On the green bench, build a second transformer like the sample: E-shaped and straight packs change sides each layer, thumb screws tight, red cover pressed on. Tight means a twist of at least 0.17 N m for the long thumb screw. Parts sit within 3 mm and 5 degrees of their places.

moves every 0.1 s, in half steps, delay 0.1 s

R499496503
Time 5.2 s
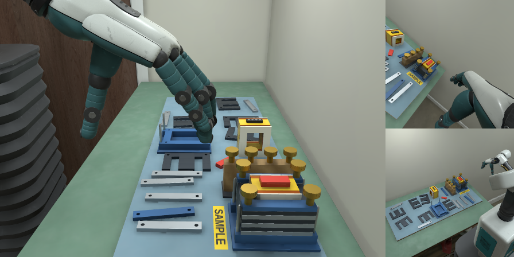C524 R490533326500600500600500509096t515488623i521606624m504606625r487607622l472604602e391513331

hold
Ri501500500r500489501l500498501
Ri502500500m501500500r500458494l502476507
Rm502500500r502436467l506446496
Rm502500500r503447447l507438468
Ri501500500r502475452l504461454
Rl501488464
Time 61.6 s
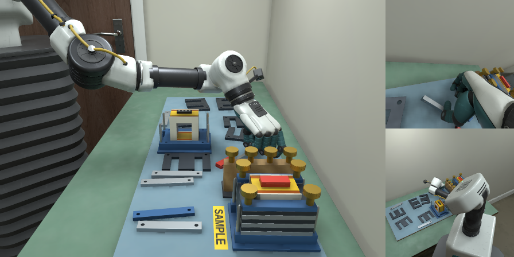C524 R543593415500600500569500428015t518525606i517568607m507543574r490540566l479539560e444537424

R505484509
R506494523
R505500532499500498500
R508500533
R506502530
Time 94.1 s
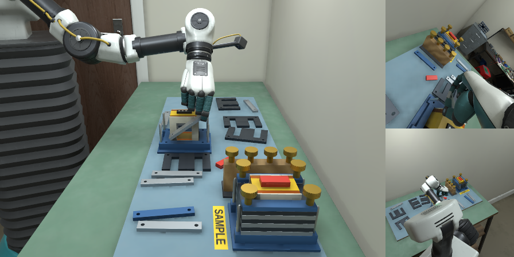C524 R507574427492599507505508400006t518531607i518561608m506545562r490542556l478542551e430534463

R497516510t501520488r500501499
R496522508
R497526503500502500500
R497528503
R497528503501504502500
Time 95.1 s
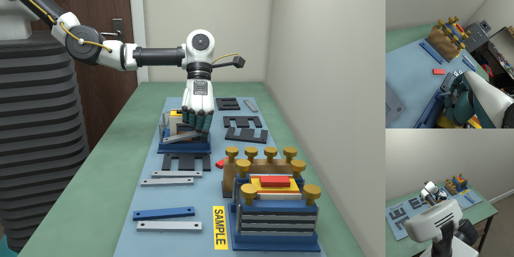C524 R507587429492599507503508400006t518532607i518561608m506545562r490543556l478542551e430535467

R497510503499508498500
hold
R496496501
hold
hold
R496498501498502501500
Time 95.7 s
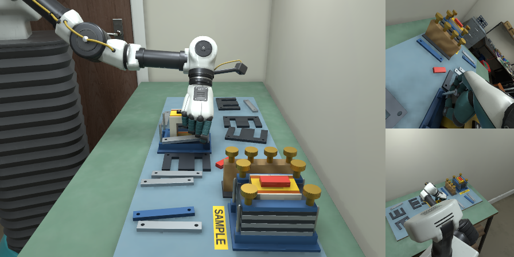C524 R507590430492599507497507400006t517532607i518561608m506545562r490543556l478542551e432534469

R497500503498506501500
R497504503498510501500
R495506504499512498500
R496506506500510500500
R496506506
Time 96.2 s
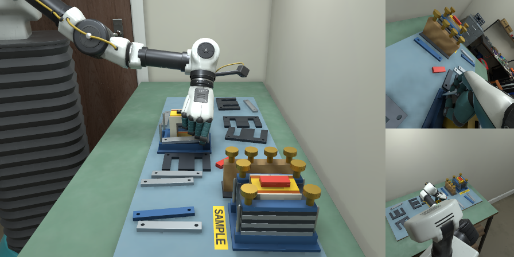C524 R507591429492599507492506401006t516532607i518561608m506545562r490543555l478542551e434531471

R496506506
R496506506
R496494501500500500500
R495494504
hold
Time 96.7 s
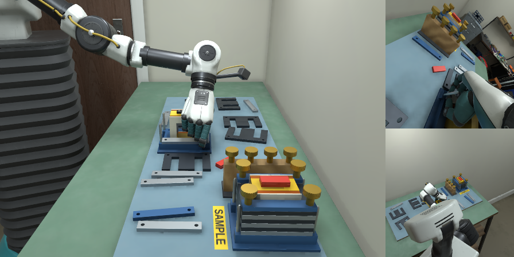C524 R507592429491599508490507401006t516532607i518561608m506545562r490543556l478542551e435530472

hold
hold
hold
R496494501500500500500
hold
hold
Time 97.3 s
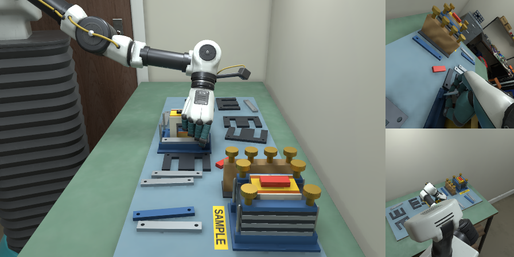C524 R507592429491599508490507401006t516532607i518561608m506545562r490543556l478542551e435530471

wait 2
Rt502511495i502489495
Rt499500500i500499500
Rt500498500i500502500
Rt500495501i500504500
Rt500495501i500504499
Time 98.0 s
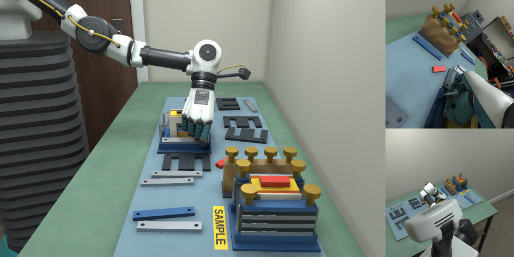C524 R507592429491599508490507401007t516531607i518562609m506545562r490543556l478542551e435530471

Rt500497500i499504500m500500501r500500501l500500501
Rt501500499m500499505r500498504
Ri500501500m500499506r500499504l501498505
R495490504497500499500m500500506r500498507l500499503
R495476504497502497500m500500506r500499505l501498506
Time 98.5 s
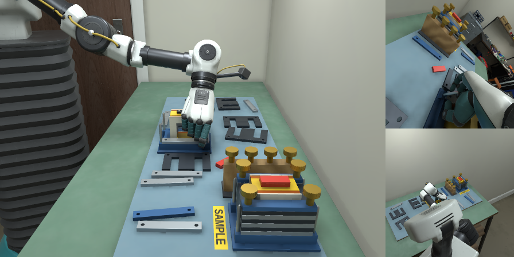C524 R507592429491599508490507401013t516527607i517567609m506544567r490541559l478541553e435530471

R495474504t501500500m500500505r500500503
R497480503r500500502
Rm500500502r500500502
R497494503r500499502l500500501
Rr500499502
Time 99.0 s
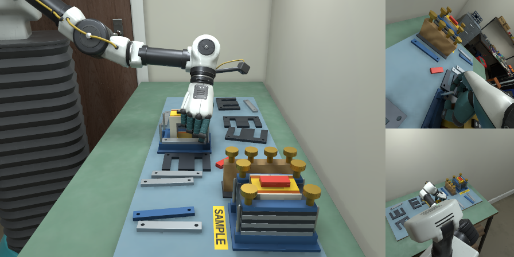C524 R507589430492599507489506401012t517528607i518567608m506544573r490541565l479539559e434531470

R497492503t499494500i499505500
R497474503t499491500i499508499r500498502
R498450507499502496500
R503428525496508489500r500499500
R509424543493514481500
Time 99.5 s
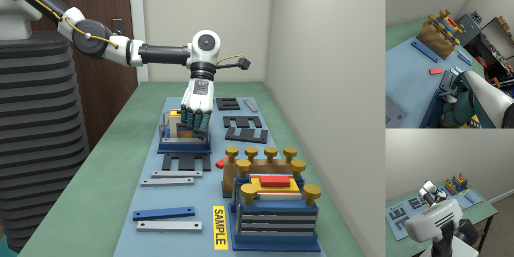C524 R507585430493600507489506401023t517520607i517573608m506544574r490540567l479539559e433532470

R516442562492516479500r500501499
R519466565493514481500
R513486546496508489500
R503494520
hold
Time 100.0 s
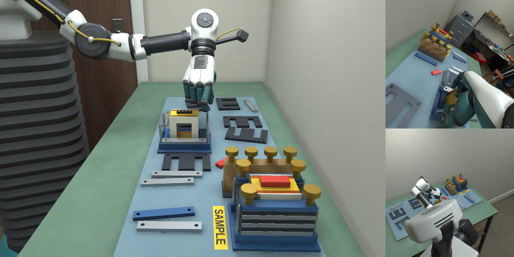C524 R511573443508600502479503402025t517519607i517574607m506544574r490540566l479539559e433534476

hold
hold
B500500501
B500500509
B501500525
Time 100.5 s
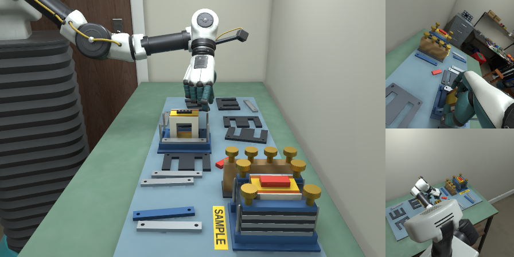C524 R511573443508600502479503402025t517519607i517574607m506544574r490540566l479539559e433534476

B501501542
B501501555
B501501563
B501501566
B501501564
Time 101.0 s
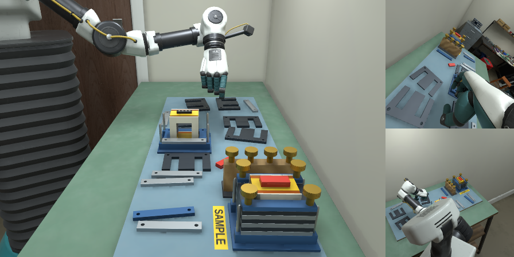C524 R524573470508600503495503400025t517519607i517575607m506544574r490540566l479539559e440534490

B501501557
B501500543
B501500527
hold
hold
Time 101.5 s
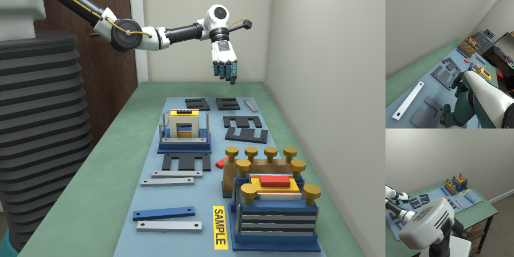C524 R532573503507600504513503401025t517519607i517575607m506544574r490540566l479539559e446534507

hold
hold
R498496501
hold
hold
hold
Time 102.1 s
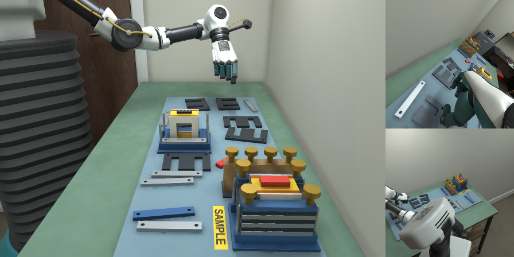C524 R532573503507600504514503401025t517519607i517575607m506544574r490540566l479539559e446534507

R495516515500504494500
R494540530500508487500
R493560545498510484500
R496562546498512482500
R496558546498510484500
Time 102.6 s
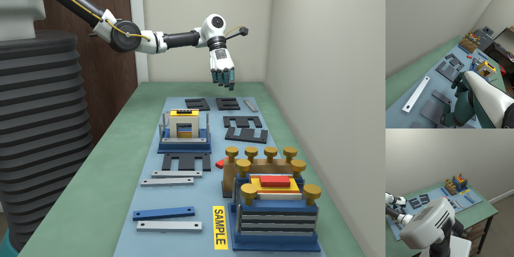C524 R532582509515599503509502400025t517519607i517575607m506544574r490540566l479539559e444536511

R495550538499510485500
R495540527498506490500
R497532516500504494500
R498516507
hold
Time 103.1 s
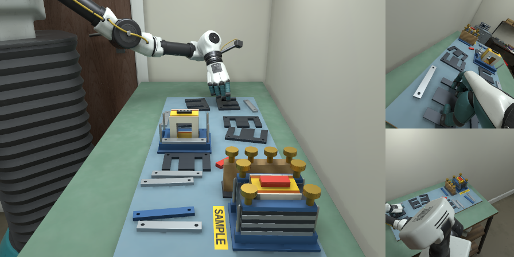C524 R532594516524597501502500400025t517519607i517575607m506544574r490540566l479539559e443535519

R496496499
R496496499
hold
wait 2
R497504499
R497514499499500498500
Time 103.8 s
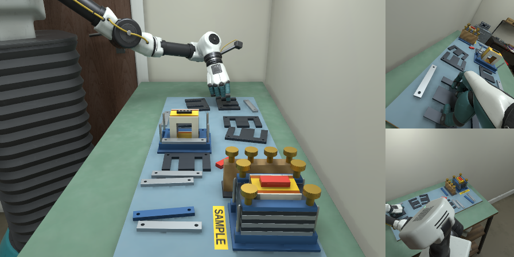C524 R532594516524597501502500400025t517519607i517575607m506544574r490540566l479539559e443534520

R496520499
R496520501
R496512499
hold
Rt501510500i501490500
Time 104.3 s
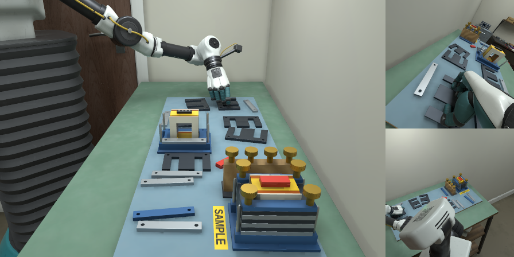C524 R532597516525597501503500400024t516519606i517575607m506544574r490540566l479539559e444533521

R496508499t500504500i501496499r500500499
Rt500510498i501491497m500500497r500500497l500500498
Rt500507498i501494497
Rt500508498i501492497m500500497r500500497l501500497
Rt501509498i502491497m500500497r500500497
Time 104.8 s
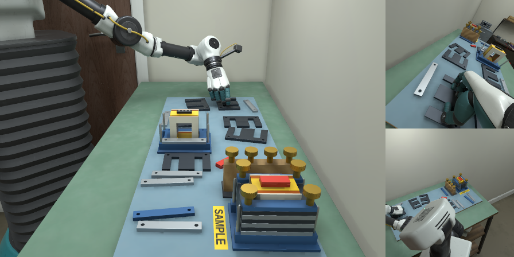C524 R532598516525597502503501400020t517522606i517571607m506544571r490540564l479539557e444533521

Rt501511498i502490497m500500497r500500497l501501498
Ri502489497m500500497l500501498
Rt500512497i501488496m500500497r500501498
hold
Rt501513496i502487495r500501498l500501498
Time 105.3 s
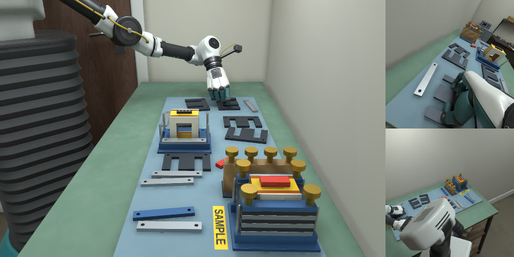C524 R532598516525597501502501400020t517523606i517571607m506544566r490541559l478541554e444533521

hold
Rt501515496i502486495m500501499r500501498
hold
Rt501516495i502485494m500501498l500500499
Ri503484494r499501499
hold
Rt502518494i503483493m500500499r500501499
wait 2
R496490499498498501500
R499472496498492501500m500500499r499500499l500501499
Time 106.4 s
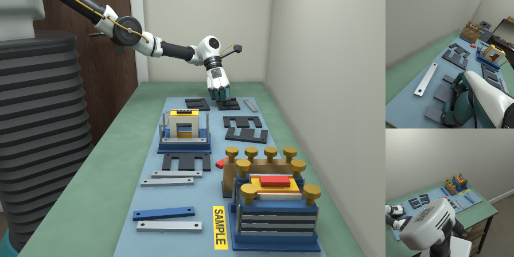C524 R532598516525597501503501400020t517523606i517571607m506545563r490543557l478541552e444533521

R509460490498478501500
R521454482498462501500
R531464469500446500500
R543476459499436498500
R547486449499432498500
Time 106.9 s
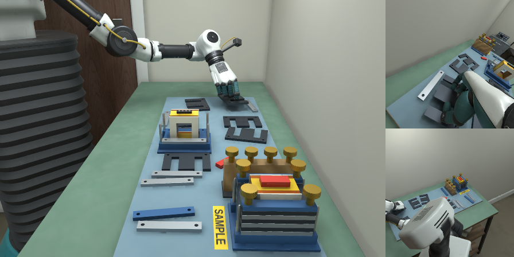C524 R537591512523597508531500405020t518523607i517571608m506545563r489543556l478542551e440540512

R543490444500430500500
R531490438502428499500
R512488434501428497500
R487488435501430497500
R466486440501430497500
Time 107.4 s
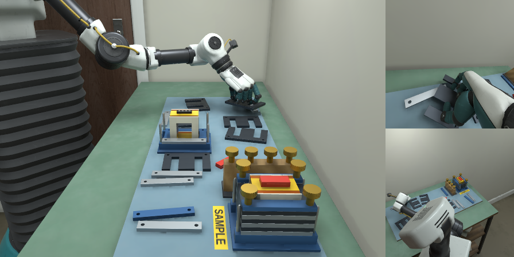C524 R545591498515597519579500439020t518523607i517571608m506545563r489543556l478542551e438543489

R450488450500428500500
R443488461500428500500
R438490469502428499500
R435488473502428499500
R432488476503428501500
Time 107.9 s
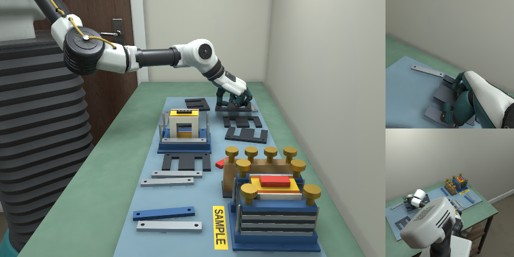C524 R532590488502597524600499495020t518523607i517571608m506545563r489543556l478542551e430537455

R433488480501430502500
R436490483501434502500
R440490486501436502500
R440490486501436502500t500518492i503483492
R436490487500436500500
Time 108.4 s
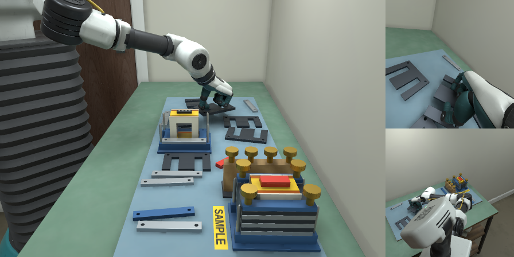C524 R516589483488597521586500551020t518523607i517571608m506545563r489543556l478542551e430514436

R434488488502434499500
R433488490503432501500
R433486492503430501500
R431488493501430502500
R438488493501438502500
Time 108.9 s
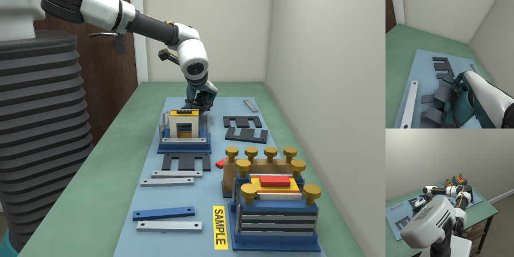C524 R498588480478597510539500592020t516523607i517571608m506545563r489543556l478542551e434503434

R447490494501450502500
R464490496501466502500
R480492499
hold
R498494501500500500500
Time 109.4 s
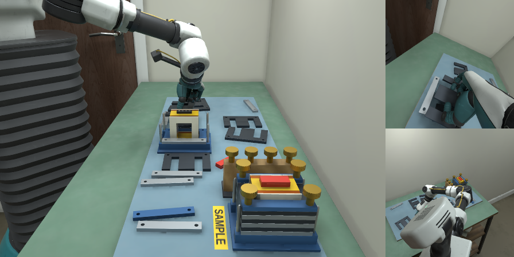C524 R491587479476597504515500599020t516523607i517571608m506545563r489543556l478542551e434503434

hold
hold
B498499503
B495496507
B491493511
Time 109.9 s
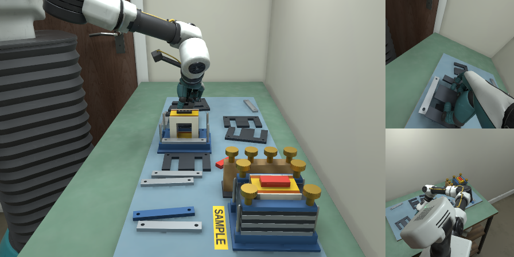C524 R491587479476597504514500599020t516523607i517571608m506545563r489543556l478542551e434503434

B487491514
B484488519
B481486523
B478483527
B476481530
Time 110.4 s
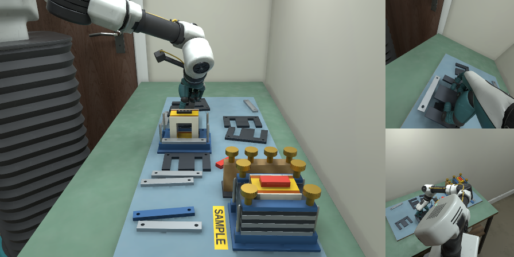C524 R492587479475597502507500600020t516523607i517571608m506545563r489543556l478542551e438503431

B473479533
B471478536
B469476538
B467474540
B466473543
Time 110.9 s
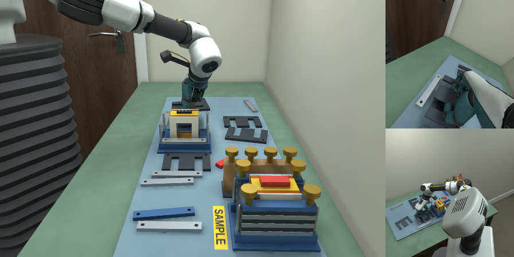C524 R493587479475597499492500600020t516523607i517571608m506545563r489543556l478542551e448503422

R497494499t502519492 B465473544
B464472545
B463471545
B463471545
B464472545
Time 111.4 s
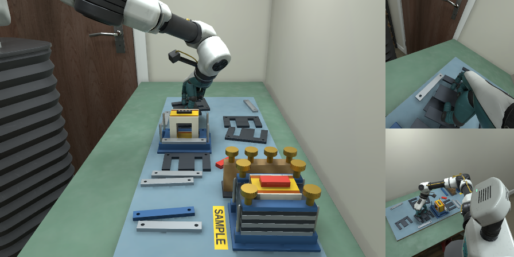C524 R495587478476597495477500597020t517523607i517571608m506545563r489543556l478542551e457503417

B465472544
B466473542
B467474541
B468476539
B470477537
